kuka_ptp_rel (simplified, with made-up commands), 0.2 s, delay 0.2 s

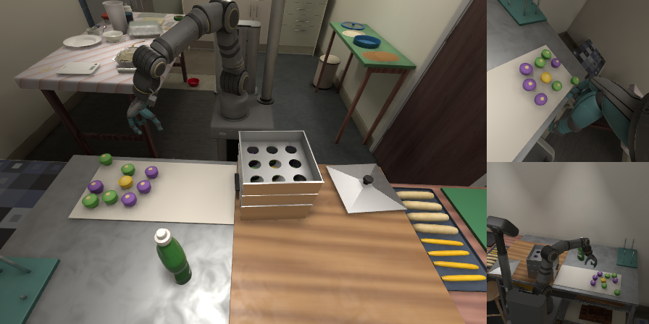R joints 24 10 -8 95 -19 63 61, 404 -256 1096, -2 25 -97, 6 -97 -25, 39, tips 13 4 105, 13 73 105, 5 37 62. Torso joints 581. Base. Camera 959 38 1554, -69 2 -73, -2 100 4

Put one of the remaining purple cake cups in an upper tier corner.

PTP_REL {A1 -3.36, A2 4.40, A3 -2.65, A4 4.40, A5 -8.77, A6 -8.54, A7 10.15}
GRIP(38.0)
SET_thumb({thumb_x -0.5, thumb_y -6.3, thumb_z -0.2})
SET_index({index_x -0.3, index_y 10.3, index_z 0.5})
